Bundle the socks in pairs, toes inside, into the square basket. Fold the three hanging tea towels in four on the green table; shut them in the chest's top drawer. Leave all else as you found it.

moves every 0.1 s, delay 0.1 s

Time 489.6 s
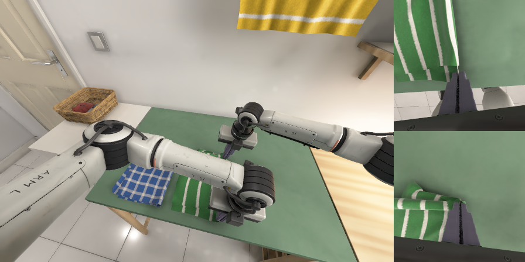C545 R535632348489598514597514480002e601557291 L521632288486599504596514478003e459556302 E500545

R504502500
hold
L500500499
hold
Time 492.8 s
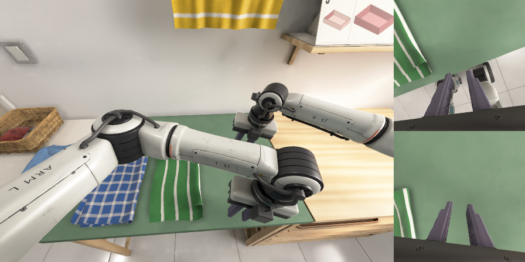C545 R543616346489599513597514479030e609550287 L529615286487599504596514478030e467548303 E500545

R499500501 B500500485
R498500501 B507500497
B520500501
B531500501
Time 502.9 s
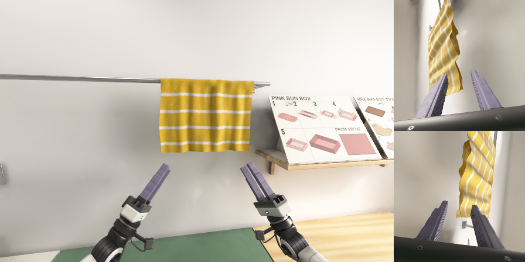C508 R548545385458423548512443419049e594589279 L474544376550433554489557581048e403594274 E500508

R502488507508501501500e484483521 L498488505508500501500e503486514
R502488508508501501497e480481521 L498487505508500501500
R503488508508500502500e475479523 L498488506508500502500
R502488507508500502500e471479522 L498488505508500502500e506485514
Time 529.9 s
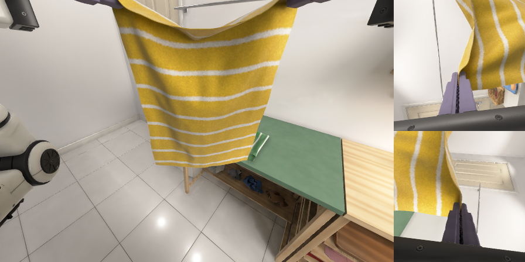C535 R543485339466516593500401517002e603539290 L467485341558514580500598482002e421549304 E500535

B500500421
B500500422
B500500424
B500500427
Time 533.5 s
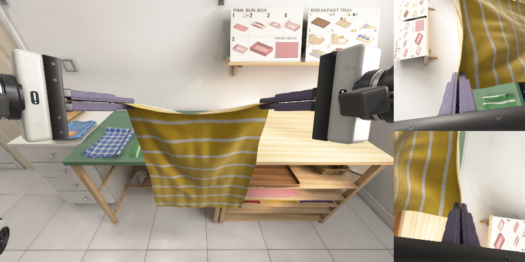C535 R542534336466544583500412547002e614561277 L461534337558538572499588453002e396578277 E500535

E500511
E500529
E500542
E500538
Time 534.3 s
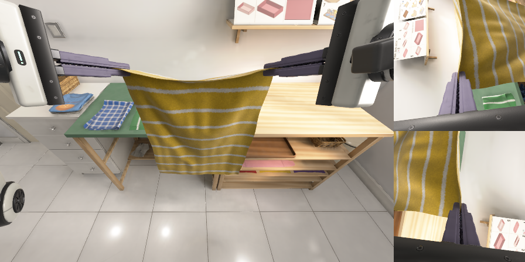C545 R542531339466544583500412547002e614558279 L461531339558539572499588453002e396575280 E500545

hold
hold
hold
B503500500
B511500500
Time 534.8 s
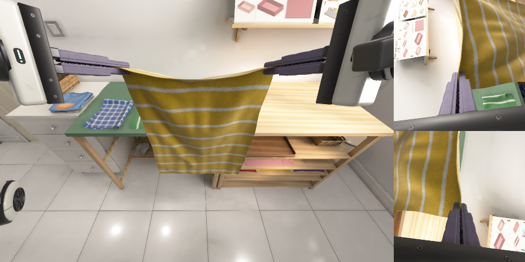C545 R542531339466544583500412547002e614558280 L461531339558538572499588453002e396575280 E500545

B522500500
B532500500
B541500500
B550500500
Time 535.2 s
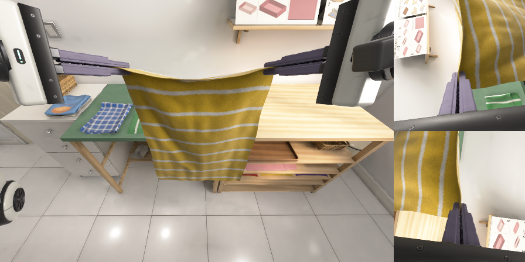C545 R542531339466544583500412547002e614558280 L461531339558538572499588453002e396575280 E500545

B556500500
B561500501
B563500501
B565500500
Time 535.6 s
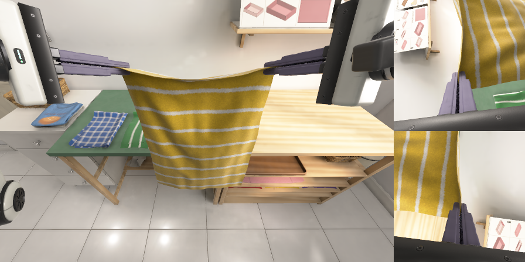C545 R542531339466544583500412547002e614558279 L461531339558539572499588453002e396575280 E500545

B564500500
B562500500
B557500500
B551500500
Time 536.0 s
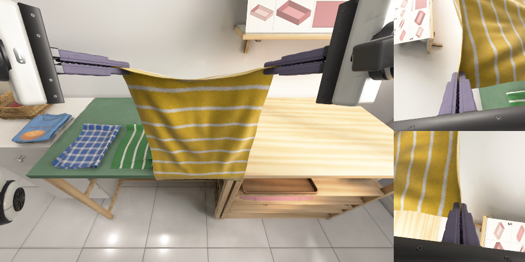C546 R542531339466544583500412547002e614558279 L461531339558539572499588453002e396575280 E500545

B544500500
L500499499 B536500500
B526500500
B516500500
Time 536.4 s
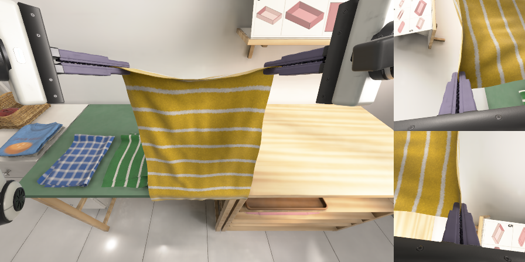C546 R542531339466544583500412547002e614558279 L461531339558539572499588453002e396575279 E500545

hold
hold
hold
hold
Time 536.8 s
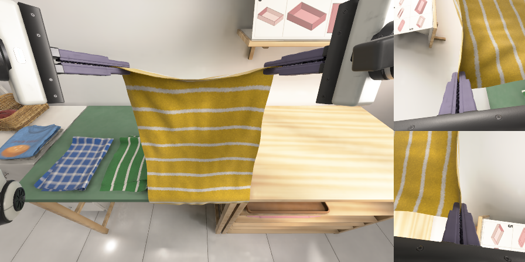C545 R542531339466544583500412547002e614558280 L461531339558538572499588453002e396575280 E500545

hold
R500505509 L500505509
R500510517 L500510517
R500513521499500500500 L499513521499500500500
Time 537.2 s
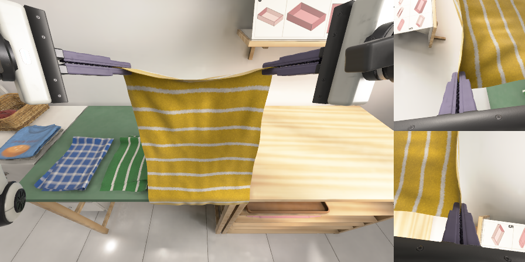C545 R542533342466544583500412547002e614560279 L461533343558539572499588453002e396576279 E500545

R500513522 L499513522
R500514522499500500500 L499514522499500500500
R501515523 L499515523
R500516524 L499516525e508508500
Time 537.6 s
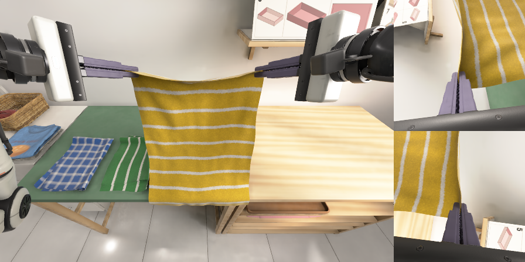C545 R542540352466546582500413548002e613563278 L461540353558540571499587452002e398579278 E500545

R500517525499500500500 L500517525499499500500e509508501
R500518526 L500518525e508506500
R500518525 L499518526e507505500
R500519525500501500500 L499519526499500499500
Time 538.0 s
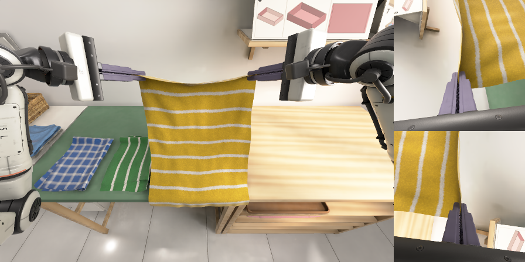C545 R542548364466547582500413550002e611567278 L461548364558541571499587451002e402582279 E500545

R501519526 L500520525
R500520525 L500520525
R500521525500500500500 L499521525
R500523524 L500522524
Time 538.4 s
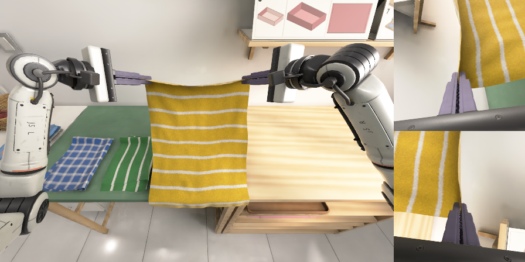C545 R542557375466547582500413550002e608571279 L461557376558541570500586450002e404583279 E500545

R500523524 L499522524
R500522523 L499522524e511504504
R500521523 L500521524
R501520523 L500520523
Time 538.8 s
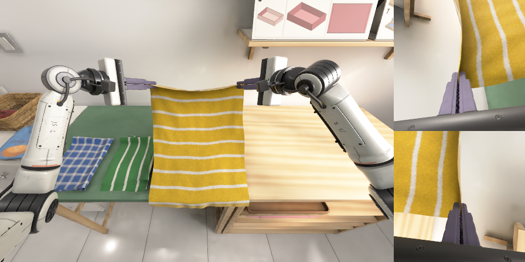C545 R542567386466547582500413550002e604573280 L461567387559541570500586450002e408584281 E500545

R500519523 L500519523
R500517523 L499518523
R500516523e487503507 L500517523
R500515522e487503507 L500515522
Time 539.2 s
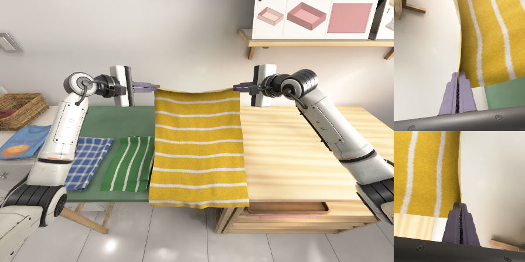C545 R542575397466547582500413550002e599575283 L461575397559541570500587450002e412583284 E500545

R500513521 L499514521
R500512520 L499512520
R501511517 L500511518
R501506510 L500507510
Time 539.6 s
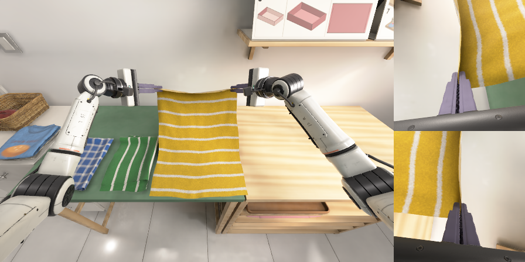C545 R542581405466547582500413550002e595574286 L461581406559541570500586450002e416580289 E500545

R500502503
L499499500
hold
hold
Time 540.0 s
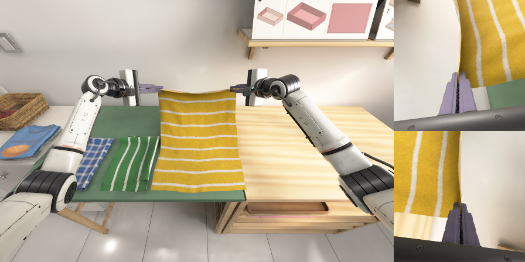C545 R542581406466547582500413550002e594574286 L461581407558541570500587450002e416579289 E500545

hold
R502502490498500500500 L501502489498500501500
R503504479497500500500 L502505479497500501500e496512488
R503504474496500500500 L503505475497500500500
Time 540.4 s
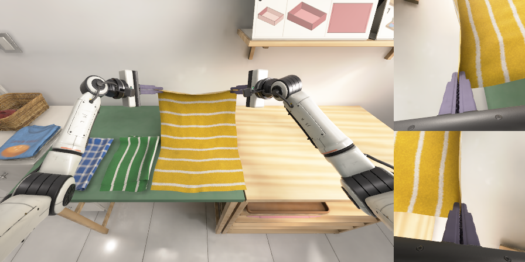C545 R543582402466549581500414552002e597575284 L461582402558543569499585448002e415582286 E500545

R502506474495500500500 L504506474496500500500
R502508473495500500500 L502508473495500500500
R502509471495500500500 L502509471495500500500
R501509470496500500500 L502509470495500500500
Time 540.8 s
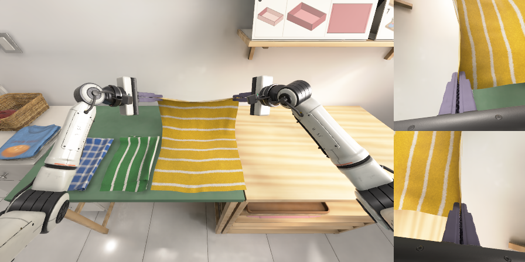C545 R544586389467554577501418558002e602577278 L462586390557547567499582442002e411588279 E500545

R500509470496500500500e510507484 L501510469496500500500e492513481
R500511469496499500500 L500512469496501500500e493513479
R500513468496499500500 L500513468496501500500e492512478
R500514468496500500500 L500513468497500500500
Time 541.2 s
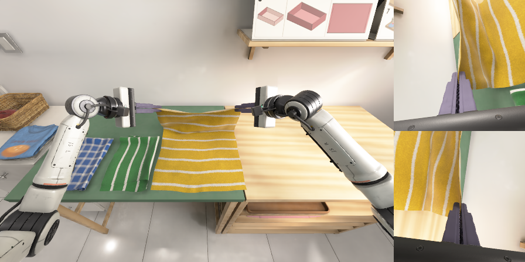C545 R544590375466558574501422562002e608580270 L462590376557551564499578438002e407593269 E500545

R500515469496500500500 L500515469496500500500
R500518470496500500500 L500518470495501500500
R499520471495500500500 L501520471495501499500
R499522472495500500500 L500522472495500499500e497509475
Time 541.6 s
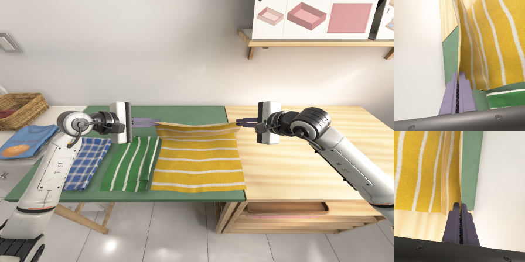C545 R543598361466563570501426567002e612582261 L462598362557555561500574433002e403597258 E500545

R500524472495500500500 L500524472495500500500
R501525473495500500500 L501525473495501500500
R500525474495500500500 L500525474495501500500
R499525474495499500500 L500525474495500500500
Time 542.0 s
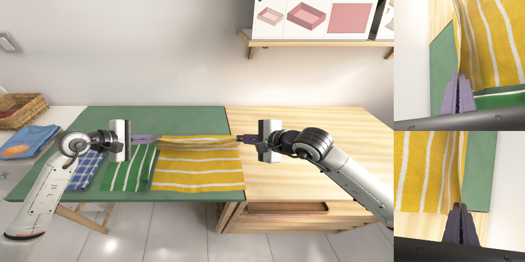C545 R543609349466567566501431572002e616583252 L462609350558559556499569428002e401600247 E500545

R500524475495499500500 L500524475496500500500
R501524477495500500500 L500524477496500500500e501504477
R500524477496500500500 L500525478495500500500
R500524478496500500500 L500523478496500500500
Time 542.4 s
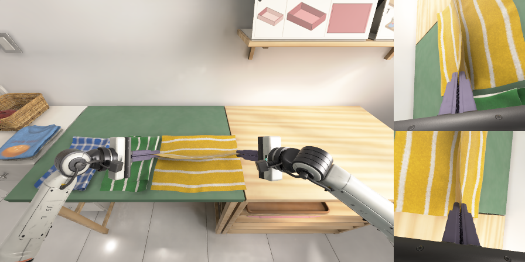C545 R543620339466572561501435576002e618584244 L462620339558563552500564423002e401602236 E500545

R499522479496500500500 L500522478496500501500
R500520479496500499500 L500520479496500501500
R500519479496500500500 L500519479496501500500
R500517479496500500500 L500517480496501500500
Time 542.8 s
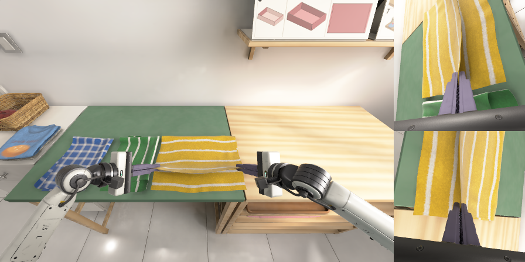C545 R543629329466575557501440580002e620584238 L462629330557566549499560420002e400601227 E500545

R500514481496500500500 L500514482496500500500e502500484
R500509489 L500509489
hold
hold
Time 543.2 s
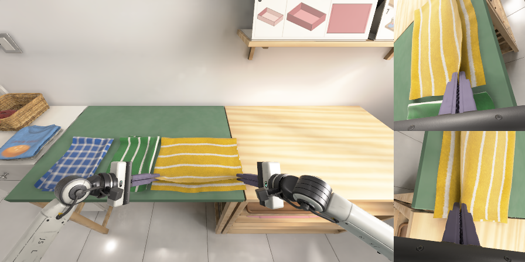C545 R543633324466577554501443582002e620583235 L462633325557567547499557418002e401601223 E500545

hold
R500499501500500500507 L500499501500500500507
R500499501500500500515 L500499501500500500515
R500499502 L500499501
